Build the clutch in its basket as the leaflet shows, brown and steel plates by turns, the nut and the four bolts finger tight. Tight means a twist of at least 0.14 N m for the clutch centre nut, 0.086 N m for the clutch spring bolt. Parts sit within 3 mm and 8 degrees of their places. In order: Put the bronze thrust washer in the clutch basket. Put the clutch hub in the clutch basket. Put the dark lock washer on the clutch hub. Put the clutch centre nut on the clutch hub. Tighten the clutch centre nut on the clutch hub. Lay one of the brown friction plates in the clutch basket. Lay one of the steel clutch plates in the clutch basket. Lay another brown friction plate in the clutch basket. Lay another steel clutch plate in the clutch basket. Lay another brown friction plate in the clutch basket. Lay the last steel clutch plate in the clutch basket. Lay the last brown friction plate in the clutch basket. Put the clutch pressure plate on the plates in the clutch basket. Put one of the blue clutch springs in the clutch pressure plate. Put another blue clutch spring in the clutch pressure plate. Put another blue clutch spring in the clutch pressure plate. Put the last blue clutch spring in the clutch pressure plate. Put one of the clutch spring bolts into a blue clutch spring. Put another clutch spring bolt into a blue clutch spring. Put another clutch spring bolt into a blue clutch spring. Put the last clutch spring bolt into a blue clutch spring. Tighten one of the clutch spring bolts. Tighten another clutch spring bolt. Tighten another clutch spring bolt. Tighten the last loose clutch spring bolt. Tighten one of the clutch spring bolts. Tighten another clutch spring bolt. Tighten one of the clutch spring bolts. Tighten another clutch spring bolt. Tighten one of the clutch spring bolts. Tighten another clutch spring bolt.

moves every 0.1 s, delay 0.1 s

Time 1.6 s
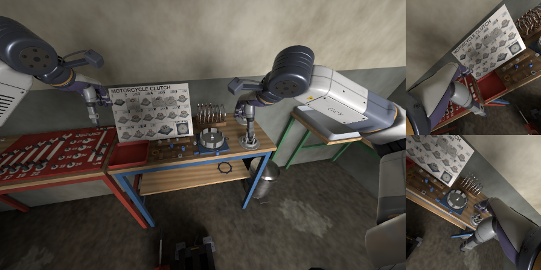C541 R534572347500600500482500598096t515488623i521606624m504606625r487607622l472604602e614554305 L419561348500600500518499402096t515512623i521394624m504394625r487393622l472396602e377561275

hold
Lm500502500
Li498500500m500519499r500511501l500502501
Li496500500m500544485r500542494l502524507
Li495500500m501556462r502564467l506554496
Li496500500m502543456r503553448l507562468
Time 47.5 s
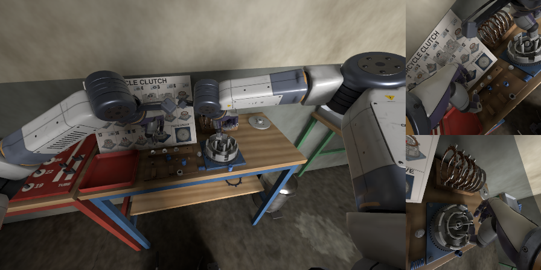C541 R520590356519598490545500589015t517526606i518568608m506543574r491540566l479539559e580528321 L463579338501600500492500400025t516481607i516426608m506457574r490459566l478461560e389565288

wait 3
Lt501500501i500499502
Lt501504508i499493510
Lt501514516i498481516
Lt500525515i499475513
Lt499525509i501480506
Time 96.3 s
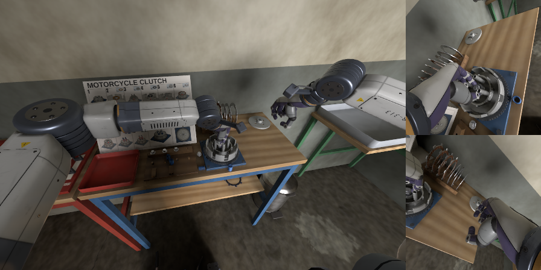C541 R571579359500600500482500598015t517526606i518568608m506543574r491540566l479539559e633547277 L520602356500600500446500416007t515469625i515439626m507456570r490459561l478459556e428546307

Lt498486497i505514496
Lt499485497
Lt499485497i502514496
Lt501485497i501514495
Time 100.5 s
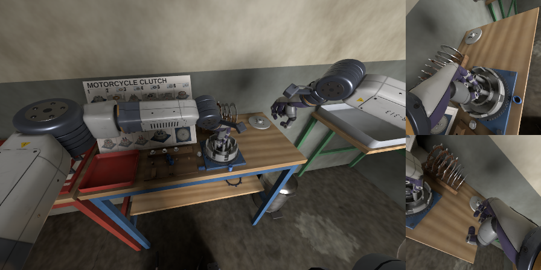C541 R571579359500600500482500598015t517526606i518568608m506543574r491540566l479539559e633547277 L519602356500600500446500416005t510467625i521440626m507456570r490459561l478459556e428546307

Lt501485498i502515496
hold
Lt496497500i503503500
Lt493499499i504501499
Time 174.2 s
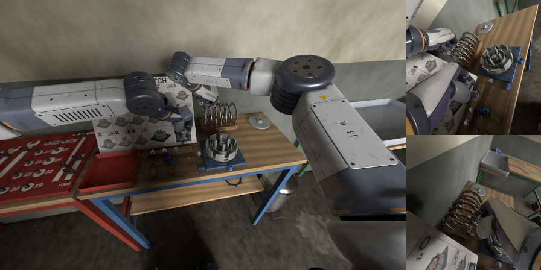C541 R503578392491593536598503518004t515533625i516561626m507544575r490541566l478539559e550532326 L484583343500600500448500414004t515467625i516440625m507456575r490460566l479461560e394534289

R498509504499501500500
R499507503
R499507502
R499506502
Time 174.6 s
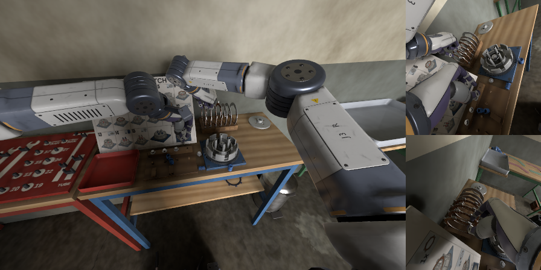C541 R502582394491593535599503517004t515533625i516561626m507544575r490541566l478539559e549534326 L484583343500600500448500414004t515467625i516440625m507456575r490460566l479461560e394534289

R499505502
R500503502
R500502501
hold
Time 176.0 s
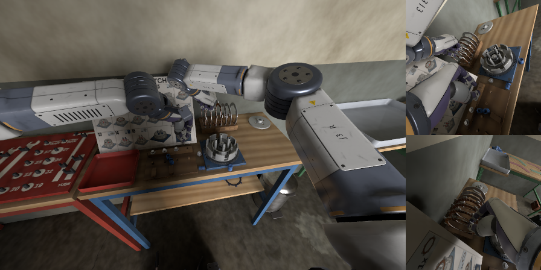C541 R502584395491593536599503517000t515539624i516554626m507544574r490541566l478539559e549535326 L484583343500600500448500414004t515467625i516440625m507456575r490460566l479461560e394534289

Ri502490496m500500497r500500497l501501497
Rm500500497r500500497
Rm500500497l500500498
R500497499m500500497r499500497l500500498
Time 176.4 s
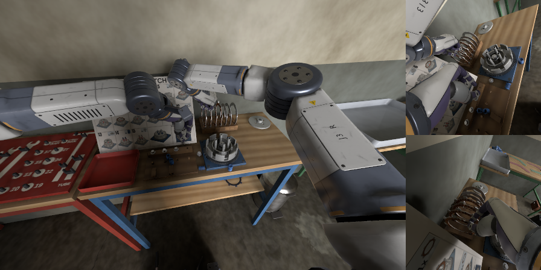C541 R502584395491593536599503517000t515540624i517553626m507544570r491541562l479540556e549535326 L484583343500600500448500414004t515467625i516440625m507456575r490460566l479461560e394534289

R500493499
R500487500m500500497r500500497l500501498
R500481500
R501475498500501501500t501510497m500500497r500501497l500501498
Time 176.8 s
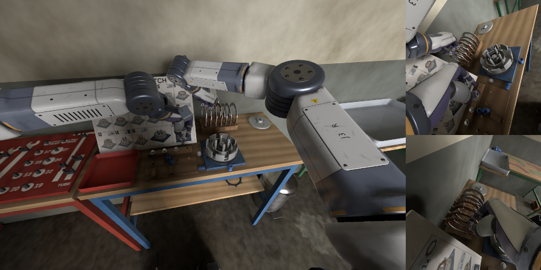C541 R503580395491593536599503517000t515540624i517553626m507544567r490541559l479540554e549533326 L484583343500600500448500414004t515467625i516440625m507456575r490460566l479461560e394534289

R504470494501502504500
R509466487503504509500t502510497m500501497l500501498e523477493
R514465480505507515500e537473490
R518472475506508520500r500501499e549480489
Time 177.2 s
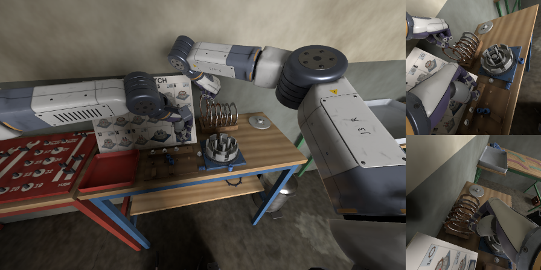C541 R505567391485591539599511513000t515540624i517553626m507544564r490541557l478541552e553527324 L484583343500600500448500414004t515467625i516440625m507456575r490460566l479461560e395534289

R519485473505508524500
R520497473505507525500
R520502473505507526500
R519503472504507527500
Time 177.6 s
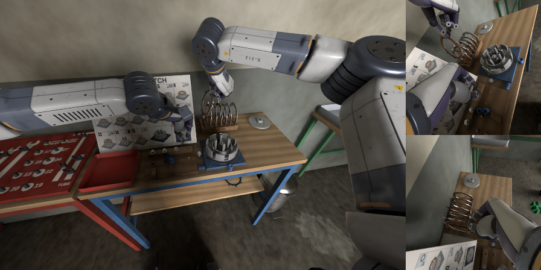C541 R511561381461578549590543504000t515540624i517553626m507545563r490542556l478542551e575522320 L484583343500600500448500414004t515467625i516440625m507456575r490460566l479461560e394534289

R519503471503506527500
R519503471502505527500e557528478
R519503473502504527500
R518504474501503528500
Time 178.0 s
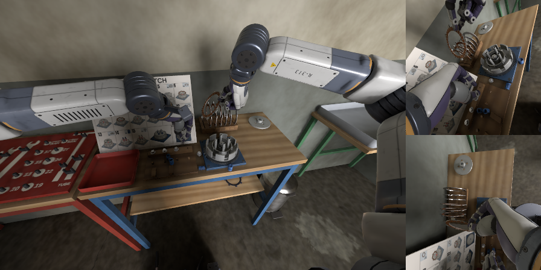C541 R519561369439556557568574500000t515540624i517553626m507545563r490542556l478542551e600531312 L484583343500600500448500414004t515467625i516440625m507456575r490460566l479461560e394534289

R518504474500501528500
R518504474499500528500
R517505474499500528500
R515511476499500525500
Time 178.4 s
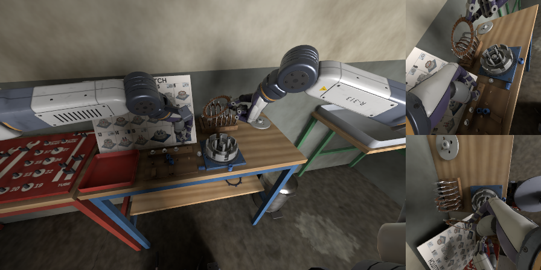C541 R525562358424528559533594499000t515540624i517553626m507545563r490542556l478542551e620544298 L484583343500600500448500414004t515467625i516440625m507456575r490460566l479461560e394534289

R514522479499499522500t503511497r500501500
R511535483498499517500
R509547486498499513500
R507552489498498510500
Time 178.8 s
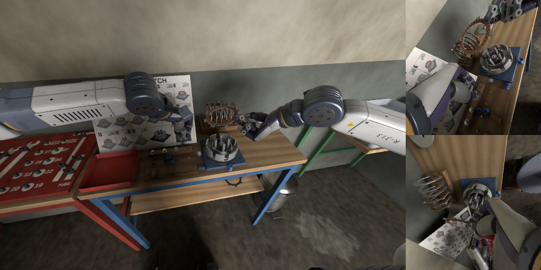C541 R530572350419506558505600496000t515540625i517553626m507545563r490543556l478542551e633553279 L484583343500600500448500414004t515467625i516440625m507456575r490460566l479461560e394534289

R506553490498498509500
R505547492499499507500
R504537495499499504500
R502525498
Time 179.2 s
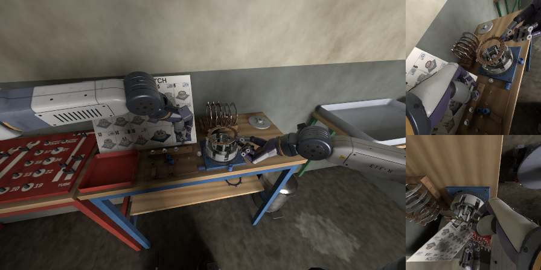C541 R533594346418497556492600494000t515540625i517553626m507545563r490543556l478542551e636558269 L484583343500600500448500414004t515467625i516440625m507456575r490460566l479461560e394534289

R501515499
R500509499500500500500
hold
hold
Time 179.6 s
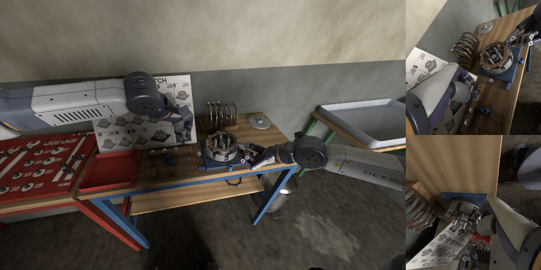C541 R533598345417497556492600494000t515540625i517553626m507545563r490543556l478542551e636558269 L484583343500600500448500414004t515467625i516440625m507456575r490460566l479461560e394534289

hold
hold
hold
R500501500500500501500
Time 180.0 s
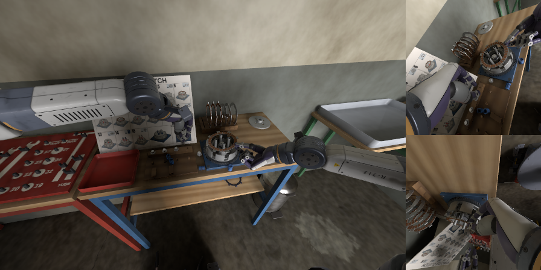C541 R533598345417497556492600494000t515540625i517553626m507545563r490543556l478542551e636558269 L484583343500600500448500414004t515467625i516440625m507456575r490460566l479461560e394534289

R500502500499500502500
R500504500499500503500
R500505500499501503500
R500506500
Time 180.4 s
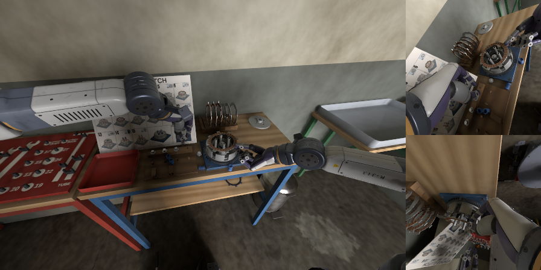C541 R533599345418495557489599493000t515540625i517553626m507545563r490543556l478542551e636558269 L484583343500600500448500414004t515467625i516440625m507456575r490460566l479461560e394534289

R500506500499500500500
R500506500499500498500
R500506500499500498500t503511496i501491497
R500506500499500498500
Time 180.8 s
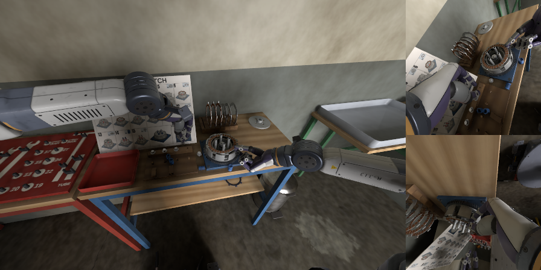C541 R533602346418496557490599492000t515540625i517553626m507545563r490543556l478542551e636559270 L484583343500600500448500414004t515467625i516440625m507456575r490460566l479461560e394534289

R500506500498500498500
R500505500
R500503500
hold
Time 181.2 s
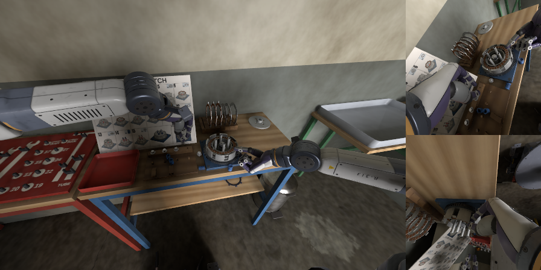C541 R533604346418499557492599490000t516540624i516554626m507545563r490543556l478542551e636559271 L484583343500600500448500414004t515467625i516440625m507456575r490460566l479461560e394534289

hold
hold
hold
hold
Rt502505498i501495498
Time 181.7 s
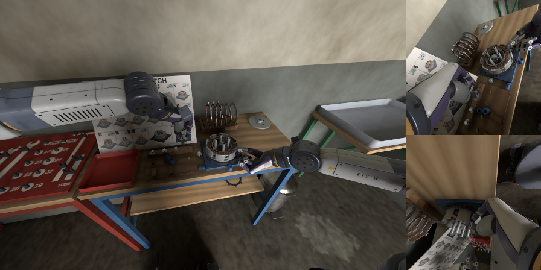C541 R533604346418499557492599490000t516540624i516554626m507545563r490543556l478542551e636559271 L484583343500600500448500414004t515467625i516440625m507456575r490460566l479461560e394534289

R500500501t500499500i500499500
R501500500t500498500i500502500
R503500499t500497500i499505500
R505499498t500494499i499508499m500500502r500499502l500499501
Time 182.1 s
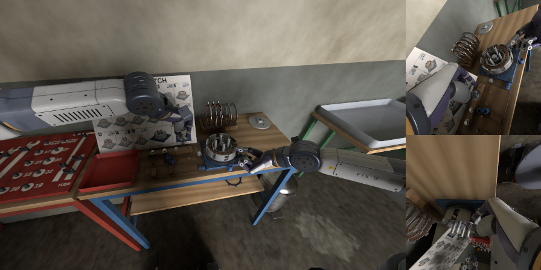C541 R534604346418499557492599490000t515538625i516555626m507545563r490543556l478542551e636559271 L484583343500600500448500414004t515467625i516440625m507456575r490460566l479461560e394534289

R505499497m500497504r500498504l500499503
R504500497t500496500i500504500m500499507r500499503l500499503
R504501497i500501500m500500504r500499506l501498506
R505501497m500500503r500499505l501499504
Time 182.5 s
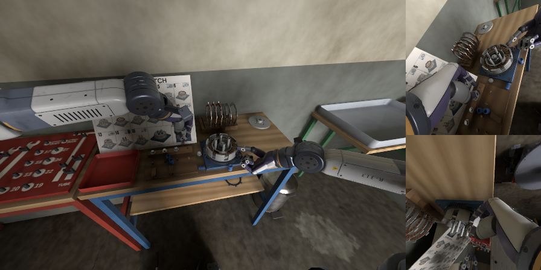C541 R536604345418499557492599490004t515532624i516560625m507543569r490541560l478540555e637558268 L484583343500600500448500414004t515467625i516440625m507456575r490460566l479461560e394534289

R506501497i499501500m500500502r500499505l500500503
R505500497l500500502
R504499497m500500502r500500502
R504499497m499500502
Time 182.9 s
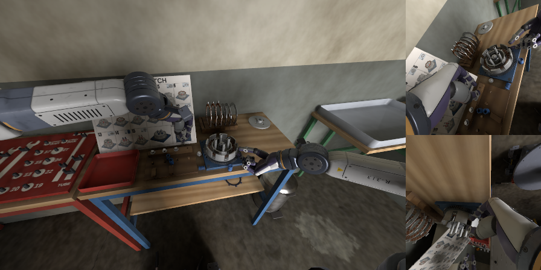C541 R538604343418499557492599490005t515532624i515561625m507543571r490540565l478539559e637558266 L484583343500600500448500414004t515467625i516440625m507456575r490460566l479461560e394534289

R504500497i500499500m499500502l501500501
R503500498m500500502
Rm500500502
Rm500501502
